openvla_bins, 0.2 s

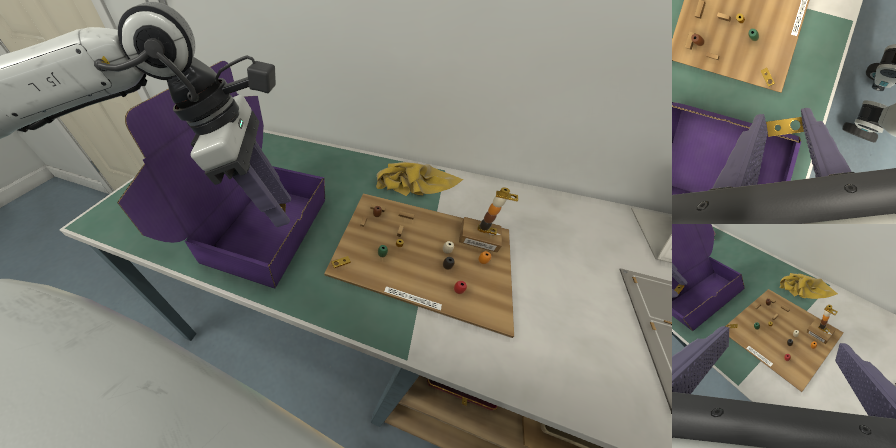R 298 -13 185, -21 -11 97, 98 -8 20, 128. L -93 -28 470, 34 62 70, 6 73 -68, 42. Base. Head 27 47. Camera 554, 0 -68 -73

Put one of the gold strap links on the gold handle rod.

128 128 128 128 128 128 255 95 115 112 129 116 114 64 128 128 128 128 128
